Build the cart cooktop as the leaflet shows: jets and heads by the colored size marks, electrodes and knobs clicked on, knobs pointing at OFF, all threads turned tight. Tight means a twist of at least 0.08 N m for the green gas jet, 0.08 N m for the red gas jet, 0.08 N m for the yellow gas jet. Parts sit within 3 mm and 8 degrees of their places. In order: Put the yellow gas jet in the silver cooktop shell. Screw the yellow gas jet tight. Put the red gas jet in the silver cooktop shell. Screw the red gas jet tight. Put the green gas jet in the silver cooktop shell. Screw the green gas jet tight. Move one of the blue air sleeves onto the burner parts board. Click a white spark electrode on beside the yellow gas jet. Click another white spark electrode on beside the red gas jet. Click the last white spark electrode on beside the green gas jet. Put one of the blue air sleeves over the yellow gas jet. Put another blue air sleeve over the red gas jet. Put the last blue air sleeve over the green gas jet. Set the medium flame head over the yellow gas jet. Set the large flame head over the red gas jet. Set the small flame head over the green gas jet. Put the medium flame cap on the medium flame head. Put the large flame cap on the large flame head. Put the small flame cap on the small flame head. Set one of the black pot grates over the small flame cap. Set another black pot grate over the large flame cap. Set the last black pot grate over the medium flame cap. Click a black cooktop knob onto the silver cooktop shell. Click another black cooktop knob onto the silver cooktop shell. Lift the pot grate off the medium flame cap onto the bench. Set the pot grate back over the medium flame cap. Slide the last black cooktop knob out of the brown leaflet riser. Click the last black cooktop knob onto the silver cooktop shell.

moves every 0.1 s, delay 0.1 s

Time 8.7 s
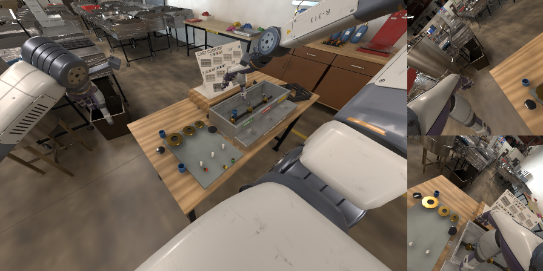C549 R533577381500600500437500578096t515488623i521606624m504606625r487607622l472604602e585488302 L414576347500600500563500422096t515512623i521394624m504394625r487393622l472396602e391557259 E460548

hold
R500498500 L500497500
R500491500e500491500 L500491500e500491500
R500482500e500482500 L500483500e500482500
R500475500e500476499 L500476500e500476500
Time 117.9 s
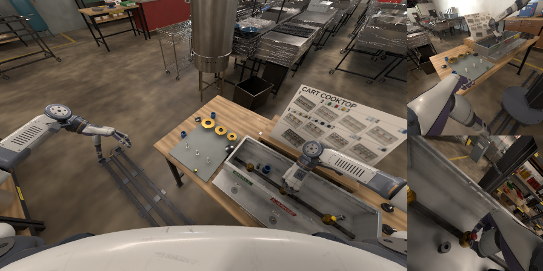C552 R600665298500600500436500423003t514534623i516559625m507544567r490540559l479540553e633582251 L403628331523587456411500454096t515512623i521394624m504394625r487393622l472396602e366578264 E500552

R500499500500553501500t504522492i504477490r500501498
R501499500500551501500t502515495i502484494r500501499
R501499500500543500500t501506498i501494498m500500501r500500501
R501499500501534500500t499499500i500501500l500500501
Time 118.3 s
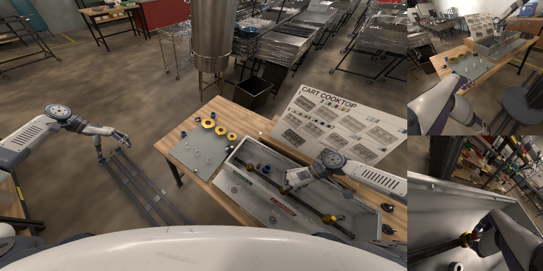C552 R600665299499600499400499496003t515533624i516560625m507544564r490542556l478541552e638571242 L403628331523587456411500454096t515512623i521394624m504394625r487393622l472396602e366578264 E500552

R500499500501519500500t499497500i500502500
Rt500495500i500504500
R500500500500501500500t501494500i500506499m500501503r500499504l501499503
Rm500500504l501499504
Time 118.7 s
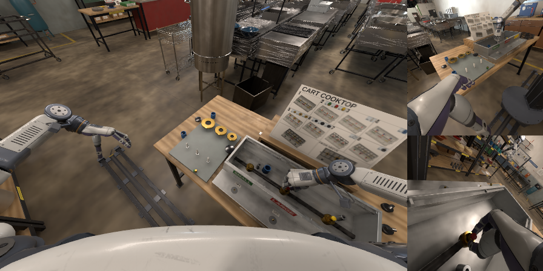C552 R600665299500600500402500519008t514530624i516562625m507544565r490541558l478541552e640563239 L403628331523587456411500454096t515512623i521394624m504394625r487393622l472396602e366578264 E500552

Rt500498501i499503500l500499503
Rr500500502l500500503
Rm500500502r500500502l500500502
hold
R499500500m500500502r500500502l500500502
Rm499500502r500500502
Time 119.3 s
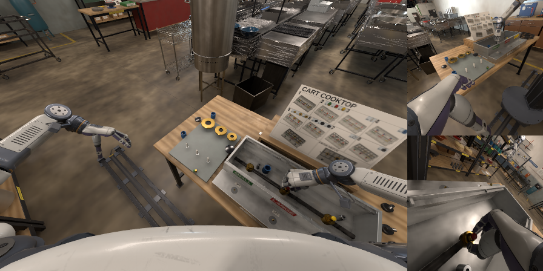C552 R600665299500600500402500519015t515526625i515568625m507544570r490540563l478540558e640563239 L403628331523587456411500454096t515512623i521394624m504394625r487393622l472396602e366578264 E500552

Rm499500502
Rm500500502r500500502l501499501
Rm500500502
R500500500500489500500m500500502
R500500500500469500500
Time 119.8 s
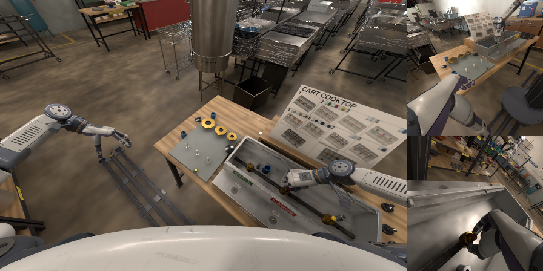C552 R600665298500600500402500518015t515526625i515568625m506543573r490540566l479539560e640563239 L403628331523587456411500454096t515512623i521394624m504394625r487393622l472396602e366578264 E500552

R500500500500453500500e492532515
R500500500500448500500
R500500501500447500500
R500500500500447499500
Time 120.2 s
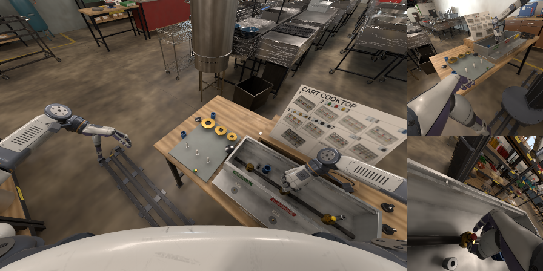C552 R600665298499600501410499455014t515526625i515568625m506543574r490540566l479539560e637574244 L403628331523587456411500454096t515512623i521394624m504394625r487393622l472396602e366578264 E500552

R500500500500446499500
R500500500500446499500
R500500500499446499500
R500500500500447499500
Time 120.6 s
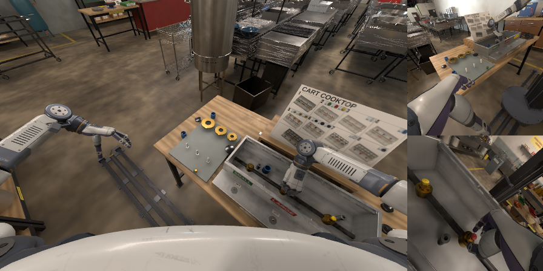C552 R600665299499600501466500406014t515526625i515568625m506543574r490540566l479539560e632584254 L403628331523587456411500454096t515512623i521394624m504394625r487393622l472396602e366578264 E500552

R499500500500452499500t500506500i500495500
R500501500500461499500
R500501500499474500500t500506500i500495500
R500501500500488500500t500502500i500497500
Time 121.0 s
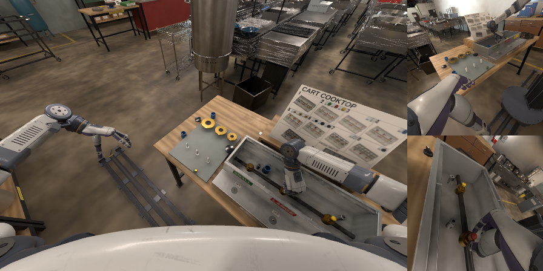C552 R600665299499600500527500404008t515531625i515564625m506543574r490540566l479539560e629587259 L403628331523587456411500454096t515512623i521394624m504394625r487393622l472396602e366578264 E500552

Rt501511497i502490497m500500499r500500499l500500499
Rt502524491i504477491m500500497r500500497l500500498
R500500500500512500500t504532485i506470485l501500497e501497501
R500500500499532500500t504529487i505472487m500500497r500500497
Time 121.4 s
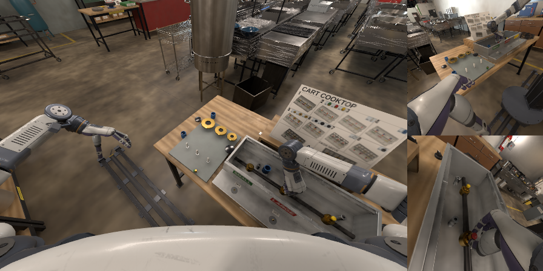C552 R600665299499600500532501405003t515534624i516561625m506543572r490540564l479539558e629587259 L403628331523587456411500454096t515512623i521394624m504394625r487393622l472396602e366578264 E500552

R500500500499547500500i505473488m500500497r500500497l501500497
R500500499500552500500t504527488i505474488m500500497
R500500499500552500500t504526489i504475489m500500497r500500497l500500498
R500500499500553500500t503524490i503477490m500500497r500500497l500500498
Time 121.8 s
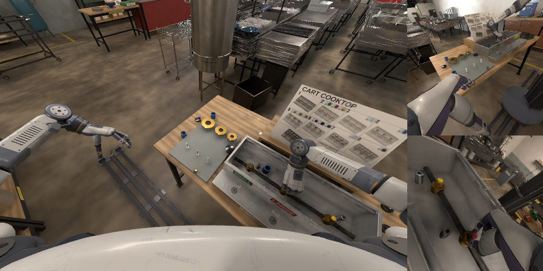C552 R600666298500600500477500403002t515535624i516560625m506543569r491540561l480539556e630586256 L403628331523587456411500454096t515512623i521394624m504394625r487393622l472396602e366578264 E500552

R500500499500554501500t503522491i504480492m500500497l500500498
R500500498500553501500t503520493i499482493m500500497r499501497l500501498
R501500498500552500500t509517494i492487494m500500497l500501498
R499499499500552500500t511515495i496488495m500501498
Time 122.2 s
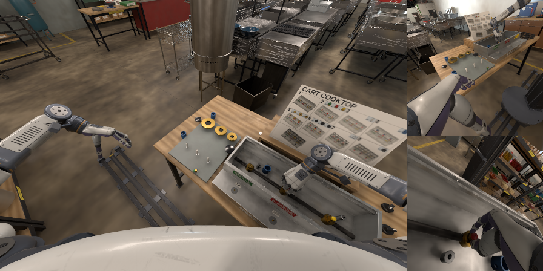C552 R600666298500600500416500445000t509536623i522558625m506543565r491540558l479539553e635579247 L403628331523587456411500454096t515512623i521394624m504394625r487393622l472396602e366578264 E500552

R499499501500548500500t504509498i502493498m500501500
R499499500500539501500t495502499i504498500m500500502r501499501l500499501
R500499500501526501500t494499499i504500500
Rt495498499i503502500
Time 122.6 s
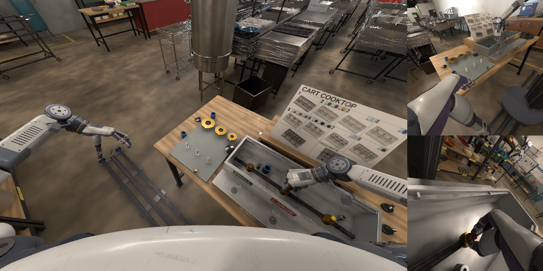C552 R600665298500600499401500514005t513533624i519560625m506544565r491540558l479540552e639567239 L403628331523587456411500454096t515512623i521394624m504394625r487393622l472396602e366578264 E500552

R499500500501491500500t499494500i501506500m500499502r500500502l501500502
R499500500501468500500t503493500i498508500m500500505r499500503l500500503e495522511
R500500500500453500500t504495500i497505500m500500506l500499503
R501500501500448500500t504498500i497502500m500500506r499501505l500500502
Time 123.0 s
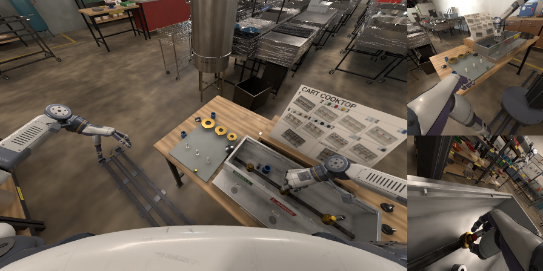C552 R600665299499600501400499491013t511527624i519567625m506543569r491539560l479539555e639568240 L403628331523587456411500454096t515512623i521394624m504394625r487393622l472396602e366578264 E500552

R500500500500447499500i497500500m500500504l500500502
R500500500500447499500l501500502
R500500500500446499500i498500500r500500502
R500500500500446499500t501500500m500500501r500500502l501500502
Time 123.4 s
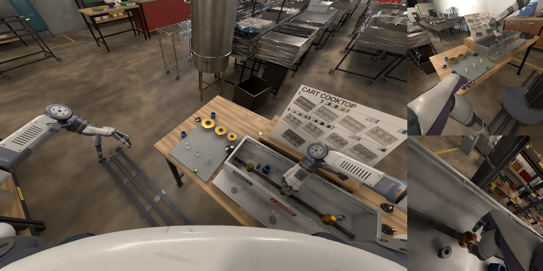C552 R600665298499600501433500426015t514526624i516568625m506543573r490540564l479539558e634581249 L403628331523587456411500454096t515512623i521394624m504394625r487393622l472396602e366578264 E500552

R500500500500446499500
R500500500499447499500
R500500500499452499500t500504500i500496500l500500501
R500500500500461499500e497500511
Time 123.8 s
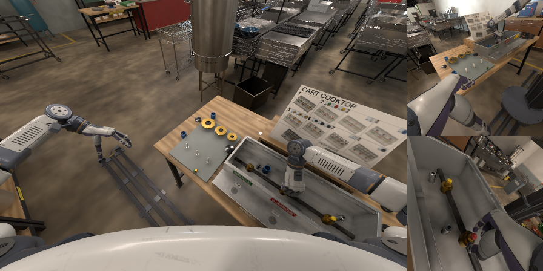C552 R600665298499600500502500400015t515526624i515568625m506543574r490540566l479539559e630587257 L403628331523587456411500454096t515512623i521394624m504394625r487393622l472396602e366578264 E500552

R500501500500474499500i500495500e500495509
R501501501500488499500t500503500i500495500
Rt500503500
R500500500i500499500
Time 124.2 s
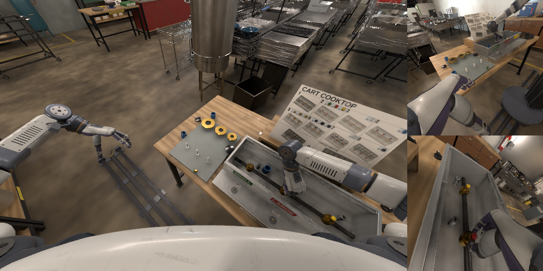C552 R600665299500600500533500405008t515530624i515562626m506543574r490540566l479539560e629586260 L403628331523587456411500454096t515512623i521394624m504394625r487393622l472396602e366578264 E500552

R500500500500511500500t500503501
R500500500500531500500t501510497i502487496m500500499r500500498l500501499e503496497
R500500500500547500500t502521492i504476490m500500497r500500497l501500497
R500500500500552500500t504527488i506470486
